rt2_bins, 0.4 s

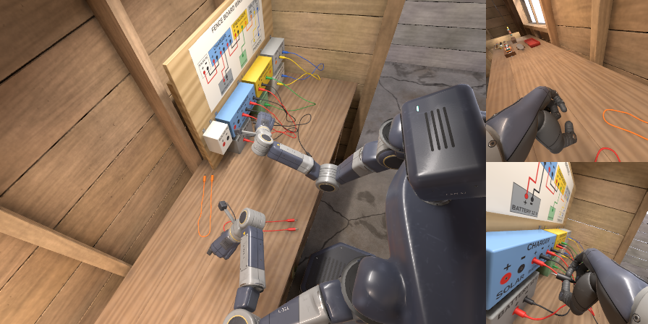R 615 -341 209, 44 -42 -79, 3 -88 48, 1, tips 18 35 106, 19 56 108, 7 45 62, -10 43 56, -22 42 50. L 555 198 114, 42 -13 -90, -30 -95 0, 10, tips 18 -29 106, 17 -65 108, 7 -43 74, -10 -40 66, -21 -39 59. Base. Camera 201 355 1047, 37 -46 -81, -89 -44 -16

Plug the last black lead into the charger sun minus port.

0 166 129 114 126 128 123 254 128 128 128 128 128 128 128 128 128 128 128 128 128 128 128 128 128 128 128 128 128 227 128 128 128 128 128 128 128 128 128 128 128 128 128 128 128 128 128 128
